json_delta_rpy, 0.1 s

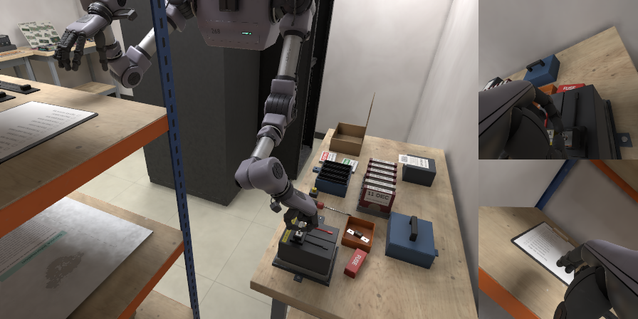R 536 -224 543, 26 -1 -97, 97 5 26, 96, tips 15 -12 123, 26 105 124, 5 106 125, -16 106 122, -40 102 103. L 484 392 124, 0 0 -100, 46 -89 0, 0, tips 15 -35 109, 21 -52 110, 5 -45 62, -12 -43 55, -28 -40 51. Base. Camera 1144 476 755, -79 -33 -52, -39 92 0

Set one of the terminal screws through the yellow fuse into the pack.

{"left": {"position": {"x": 0.0, "y": -0.1, "z": -0.7}}}
